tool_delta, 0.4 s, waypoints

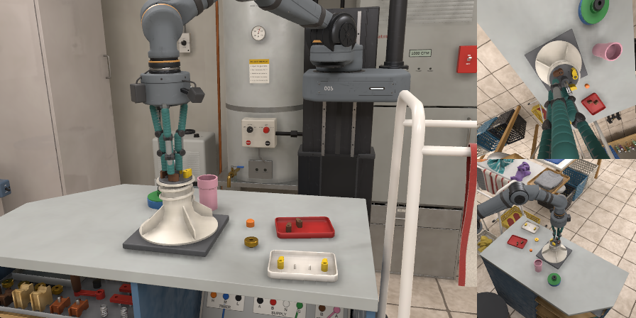R -151 261 870, 0 100 0, -4 0 100, 19. Camera 436, -1 28 96, 100 2 0

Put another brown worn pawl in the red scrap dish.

R501500513
